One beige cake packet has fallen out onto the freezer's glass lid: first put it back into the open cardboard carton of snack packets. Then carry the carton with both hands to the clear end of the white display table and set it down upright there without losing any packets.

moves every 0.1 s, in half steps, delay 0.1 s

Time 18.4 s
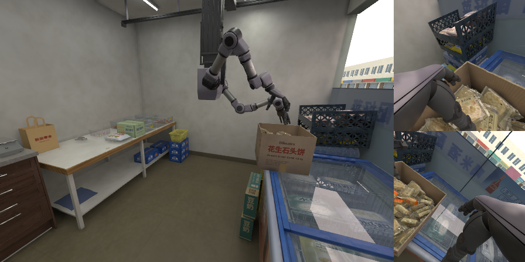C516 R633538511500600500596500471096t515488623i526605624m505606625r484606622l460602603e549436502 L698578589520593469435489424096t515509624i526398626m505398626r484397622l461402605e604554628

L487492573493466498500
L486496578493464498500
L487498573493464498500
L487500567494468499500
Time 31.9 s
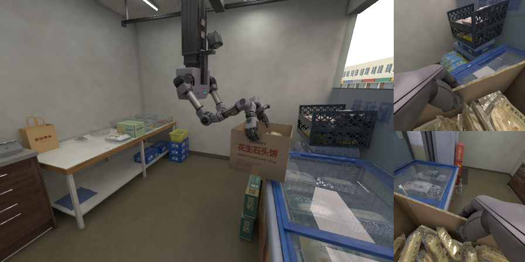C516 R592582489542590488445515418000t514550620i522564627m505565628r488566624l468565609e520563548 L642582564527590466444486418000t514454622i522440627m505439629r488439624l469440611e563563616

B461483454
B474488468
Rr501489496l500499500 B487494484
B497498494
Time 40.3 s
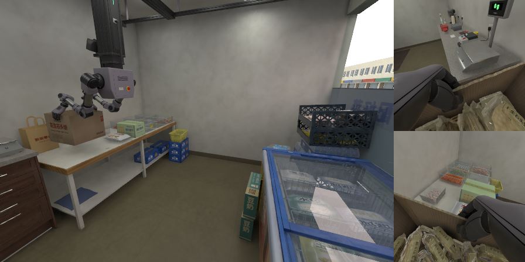C516 R177582722456590500532516594000t513552620i522565628m505567628r487567623l468567609e268562687 L149582638465590526532486594000t513454622i521441627m505439629r488439623l469440611e243563611

hold
hold
hold
R494498500500500500500 L495498504500500500500
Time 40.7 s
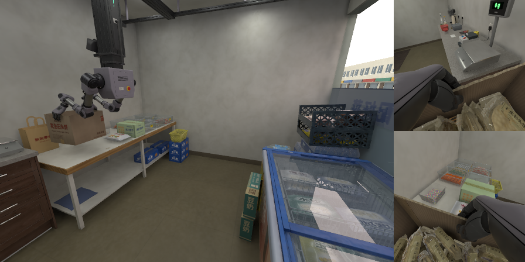C516 R178582722457590499532516594000t513552620i522565628m505567628r487567623l468567609e268562687 L150582637465590526532485594000t513454622i521440627m505439629r488439623l469441611e243563611

R493504496 L498504507
R492508488 L500508515
R486508481 L498504523
R484520482 L497516526
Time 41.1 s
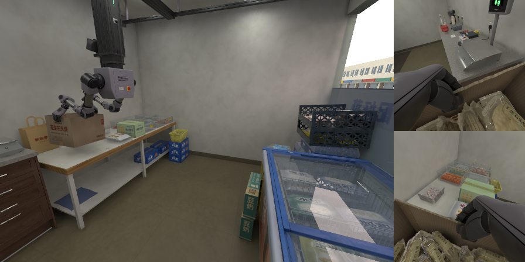C516 R179586722458591501532514594000t513551620i522564627m505565628r488566623l468566609e269563687 L150587637466591524532488594000t512455622i521442627m505441628r488440623l470442611e244564610

R485534483 L499534527r501508497l502509497
R485548483 L497546528
R482560480 L495556526
R482564480 L495560526
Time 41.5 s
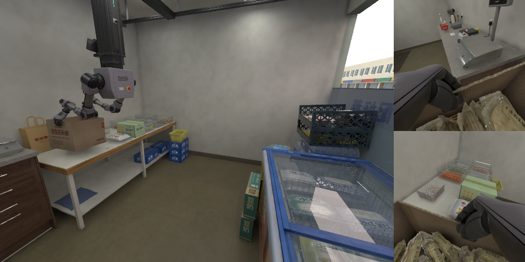C516 R178598722458591501532514594000t513552620i522565628m505566628r487567623l468567609e271564686 L150598637466591523532488594000t512454622i521441627m505440628r488439623l470442611e246565609

R484562480 L497558526l501509498
R484552480 L497548528
R481538478 L496534528
R479522479 L496520528
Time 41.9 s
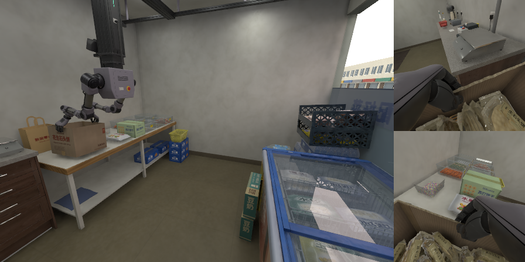C516 R178614722458591501532514594000t514553619i522565628m505567628r487567623l468567609e272565687 L150614637466591523532488594000t513454622i522440627m505439629r488439623l469441611e246566607

R479508479 L494506531
R481502478 L494494531
hold
R488502479
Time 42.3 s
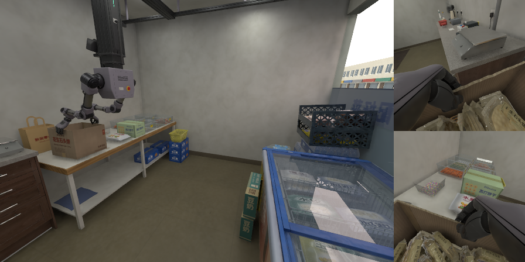C516 R177616722458591502532513594000t514553619i522565628m505566628r487567623l468567609e272565688 L149619637465591523533488594000t513453622i522440627m505438629r488438623l469440611e245566607

Rt505519488r501492497l500498500 L500484531
hold
hold
R488508479r501494498 L501488533
R487512477 L502492535
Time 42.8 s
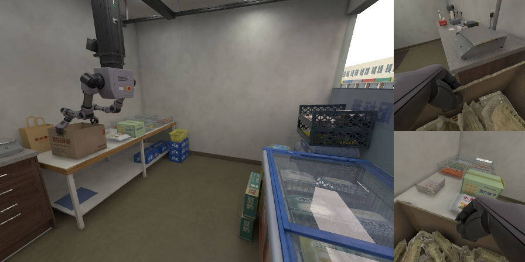C516 R177616722458591502532513594000t514552619i522565628m505566628r487567622l468568610e271565687 L149619637465591523533489594000t513453622i522440627m505438629r488438623l469440611e245566607

R489516476 L502496535
R489520476 L504498536
R499498502500500500500 L499498502500500500500
hold
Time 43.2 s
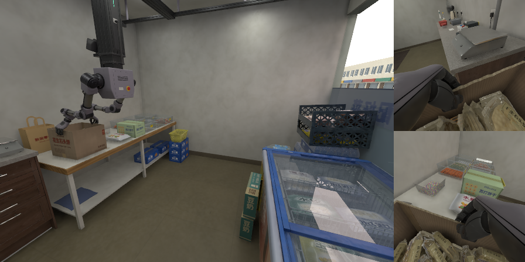C516 R176617721457590503532512594000t514552619i522564627m505566627r487567622l468568610e271565687 L149621637465591522533489594000t513452621i522439627m505438629r488438624l469440611e245566606

hold
Rt506525485i498477490m500486494r500497499l500498500
hold
Rt505521488i498480492m500488495r500498500 Lt505477487i498521491m500514493r501506497l501506499
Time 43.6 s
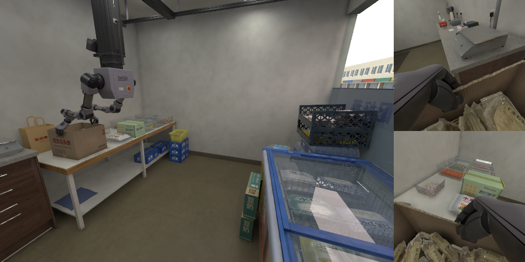C516 R177616722458591503532512594000t513549620i522561627m505563627r488565621l468566609e271565687 L150622636466591521533490594000t513454622i521441627m505440628r488441623l470443611e245566606

R498498501t502509496i499491498m500495498r500499500l500499500 L495486512t502490496i499509497m500506498r500503499l500503499
R499498502t500499500i500499500m500499500r500500499l500501500 L494488510t500501500i500499500m500499500r500499500l500500499
R500500506i500500499m500500499r500500499 L494488508l500499500
R501500510t500500499i500501500m500501500r500501500l500502500 L496490507t500501500m500500499
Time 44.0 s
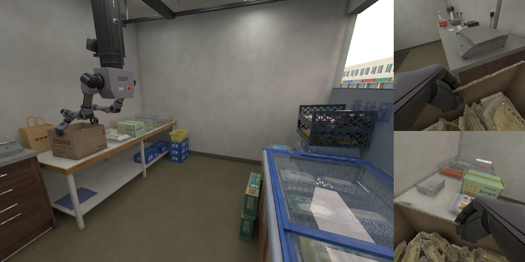C516 R176616722458591503532512594001t513547621i522562627m505564627r488565621l468566610e271565687 L149622635465591522533490594001t513455622i522439627m505439629r488439623l470441611e245566606

R503498510i500501500r500502501 L497494503t500501500i500501499r500500499l500501500
R502496508t501500499i500503500m500503500r500503500l499503500 L497494503t500502500i500500499m500499499r500499499l500499499
R502490508t501494500i501505499m500505499r499506500l499506500 L499488502t501507501i500496499m500496499r500495499l499496499
R502482506t502486502i501506499m500506499r499509500l498508500 L501484502t501512501i501494498m500493498r499493499l499493499
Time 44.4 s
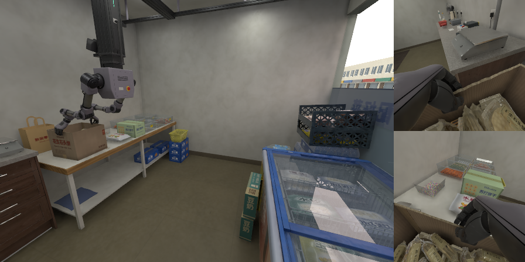C516 R177616723457590502532513594006t512543622i522563627m505565627r487567621l468568610e272565688 L148620636465591522533489594004t513457622i522438627m505437628r488438623l469440611e244566606

R502470506t503479502i501507499m500507499r499511500l498509500 L500472500t502515502i501492498m500494498r499492499l498493499
R501458502t502480502i501508499m500508499r499511500l498509500 L499458498t501515501i501492499m500494498r499492500l499493499
R505442503t501485501i501509500m500510499r499511500l498509500 L502440493t501514501i501492500m500493499r499491500l498491500
R511428503t500489501i501510500m500510500r499511500l498510499 L507428490t501513501i501492501m500491500r499490500l498489500
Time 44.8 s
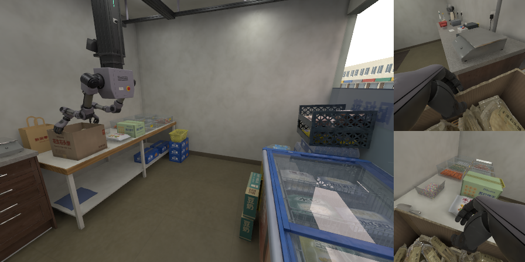C516 R177611724457590502532513594035t515523624i523572625m505574626r486579621l465579610e272565688 L148615636465591523533489594027t514472624i523429625m505430626r487429621l468432609e245566606

R524422506t500490500i501510500m500510500r499511500l498509499 L515422481t500513500i501491501m500490500r499490500l498488500
R537422506t500489500i501510500m500510500r499510500l498509498 L525422472t500512500i501490500m500490500r499490500l498489500
R552426508t500490500i501509500m500509500r499508500l498507497 L537426461t500512500i501490500m500490500r499489500l498490499
R561430510m500505500 L543430455t500509500i501491500m500491500r499492500l498493499
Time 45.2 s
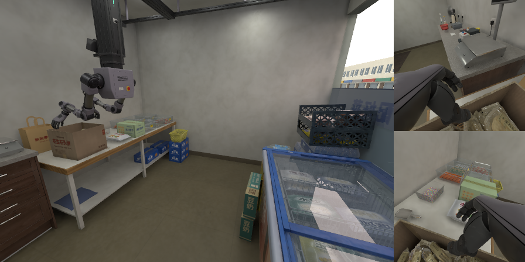C516 R182595725457590502532513594062t515509624i524585625m505587625r485594622l463592608e275567687 L151599632465591523533489594055t515488624i524418626m505418626r486416622l464417610e249568605

R559442510m500501500r500501500l500502499 L541442455
R553450510r500498500l500501500 L537452461r500499500
R538466508 L527468472r500501500
R524480506r500497500l500501500 L518480482
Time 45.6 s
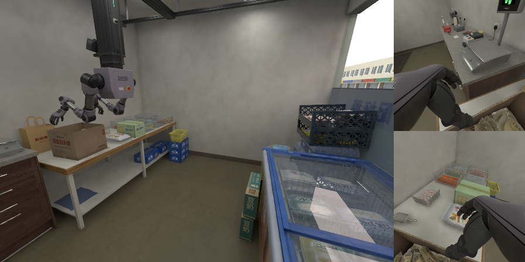C516 R193583726457590502532513594073t515503624i524590625m505591625r485597622l462592608e281570687 L160587623465591523533489594072t515497624i524409626m505409626r485408622l463410609e254572601

R511490503r500497500l500499501 L507490490
Rr500497500l501498501 L501496496
R500498500r500497500l500498501
hold
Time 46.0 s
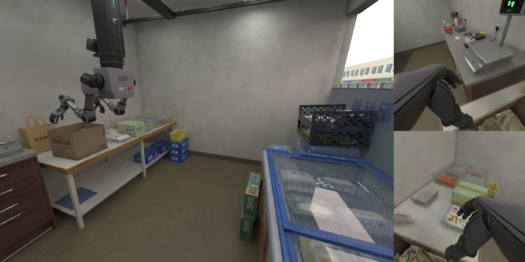C516 R197580727457590502532513594073t515503624i524590625m505591625r485593622l462592608e282571688 L162584620465591523533489594073t515497624i524409626m505409626r485409622l463410609e255573599

hold
Rr500499500
hold
hold
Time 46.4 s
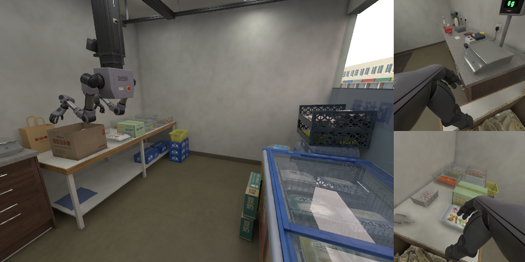C516 R197580727457590502532513594073t515503624i524590625m505591625r485591621l463591608e282571688 L162584621465591523532489594073t515497624i524409626m505409626r485409622l463410609e255573599

hold
hold
hold
hold
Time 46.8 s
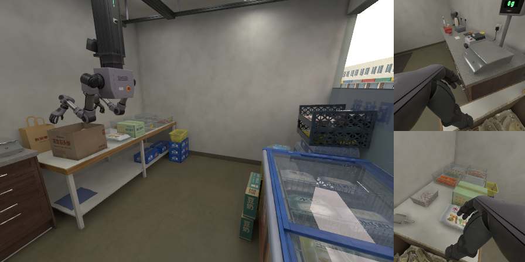C516 R197580727457590502532513594073t515503624i524590625m505591625r485591621l463591608e282571688 L162584621465591523532489594073t515497624i524409626m505409626r485409622l463410609e255573599

done
